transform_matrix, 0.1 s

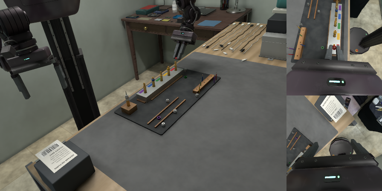R 460 -53 221, 16 7 -99, -16 -98 -10, 110. L 220 504 97, 33 -55 -77, -86 -51 0, 12. Base. Camera 1133 91 539, -82 20 -54, 31 94 -13
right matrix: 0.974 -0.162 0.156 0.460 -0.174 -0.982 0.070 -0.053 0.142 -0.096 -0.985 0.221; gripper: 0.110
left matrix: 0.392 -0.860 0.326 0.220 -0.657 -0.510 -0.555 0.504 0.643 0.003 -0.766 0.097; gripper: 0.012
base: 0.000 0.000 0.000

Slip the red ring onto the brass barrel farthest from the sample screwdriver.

right matrix: 0.974 -0.162 0.156 0.460 -0.174 -0.982 0.070 -0.053 0.142 -0.096 -0.985 0.220
left matrix: 0.392 -0.860 0.327 0.223 -0.658 -0.510 -0.554 0.499 0.643 0.003 -0.766 0.094; gripper: 0.000
